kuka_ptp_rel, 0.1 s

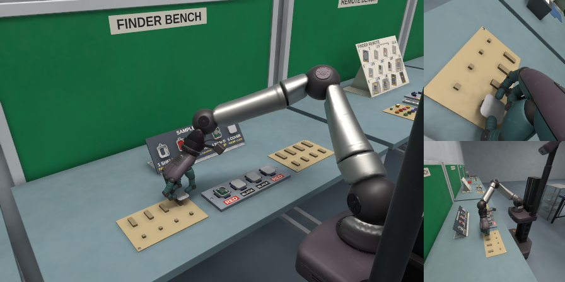R joints 23 55 70 92 -26 45 -49, 487 280 25, 0 -2 -100, -2 100 -2, 17, tips 17 24 107, 17 68 108, 6 45 64, -10 42 58, -22 41 52. Torso joints 523. Base. Camera -222 682 625, 72 -53 -46, -60 -80 -1

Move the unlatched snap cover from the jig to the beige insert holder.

PTP_REL {A1 -0.13, A2 0.06, A3 -0.07, A4 -0.08, A5 -0.04, A6 -0.04, A7 0.03}
GRIP(2.3)
